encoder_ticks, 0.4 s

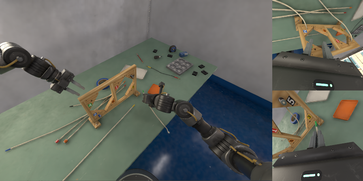R joints 26 20 -43 109 -28 -62 -100, 573 -61 143, 70 35 -63, 18 -93 -31, 4. L joints 84 57 -88 94 -63 21 -7, 537 304 237, 5 -56 -83, 66 -61 45, 32. Torso joints 854. Base. Head 0 50. Camera 127 0 725, 64 0 -77, 0 -100 0
2347,2276,1557,3285,1732,1345,907,4,2998,2693,1049,3121,1329,2288,1969,32,854,0,0,2048,2047,2616

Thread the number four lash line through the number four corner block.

2366,2190,1584,3328,1489,1376,1041,0,2999,2688,1052,3123,1332,2299,1948,32,853,0,0,2048,2046,2616
